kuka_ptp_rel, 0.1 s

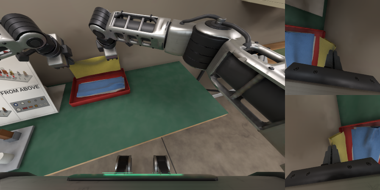R joints 91 -11 -89 59 59 -70 -32, 579 154 145, 59 17 -79, -76 -23 -61, 2. L joints 89 68 -87 112 57 -75 -25, 523 340 143, 59 17 -79, 76 22 61, 2. Torso joints 340. Base. Head 0 52. Camera 115 0 407, 62 0 -79, 0 -100 0

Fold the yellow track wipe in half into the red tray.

R: GRIP(0.1)
L: GRIP(0.0)
